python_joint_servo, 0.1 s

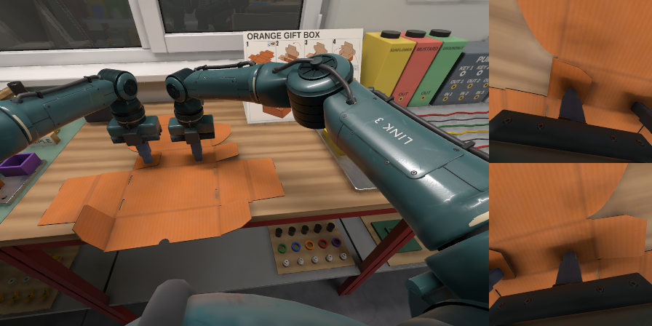R joints 97 1 -113 47 111 -78 52, 588 -30 815, 0 -1 -100, -15 -99 1, 0. L joints 91 10 -99 46 97 -85 27, 611 109 822, -1 1 -100, -15 -99 -1, 0. Torso joints 277. Base. Camera 108 -24 1211, 70 -21 -68, -29 -96 0
right.servo_j([1.685, 0.015, -1.979, 0.828, 1.929, -1.360, 0.906])
right.gripper.move(0.000)
left.servo_j([1.591, 0.181, -1.722, 0.811, 1.686, -1.487, 0.473])
left.gripper.move(0.000)
torso.move(0.277)
base.move(0.000, 0.000, 0.000)

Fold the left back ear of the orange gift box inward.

right.servo_j([1.757, 0.044, -1.976, 0.866, 1.965, -1.405, 0.905])
left.servo_j([1.666, 0.179, -1.739, 0.814, 1.741, -1.533, 0.472])
